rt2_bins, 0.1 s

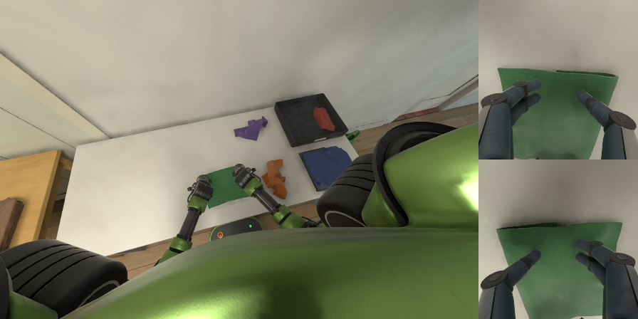R 395 -103 45, 4 -1 -100, -100 -4 -4, 51, tips 0 -35 145, 12 34 146, -12 34 147. L 385 95 44, 4 1 -100, 100 3 4, 52, tips 0 35 145, 12 -34 146, -12 -34 146. Base. Camera 91 -16 955, 42 -12 -90, -26 -97 0

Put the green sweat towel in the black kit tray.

0 128 128 125 128 128 128 150 128 128 128 128 128 128 128 128 128 127 128 126 128 128 128 149 128 128 128 128 128 128 128 128 128 128 128 128
